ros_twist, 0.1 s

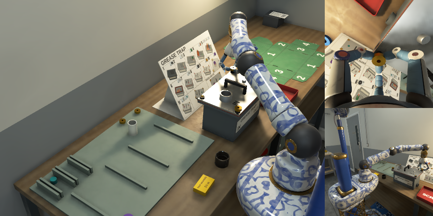R 531 -413 177, 0 0 -100, -9 100 0, 23, tips 0 -20 130, 17 10 130, -16 9 129. Base. Camera -135 978 1057, 50 -64 -59, -79 -61 -1

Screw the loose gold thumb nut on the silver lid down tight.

twist: {linear: {x: 0.003, y: 0.002, z: 0.003}, angular: {x: -0.01, y: 0.00, z: -1.97}}
gripper: {position: 0.008}
thumb: {thumb_x: 0.000, thumb_y: -0.037, thumb_z: 0.017}
index: {index_x: 0.047, index_y: 0.026, index_z: 0.035}
middle: {middle_x: -0.043, middle_y: 0.026, middle_z: 0.035}
cmd_vel: {linear: {x: 0.000, y: 0.000}, angular: {z: 0.00}}
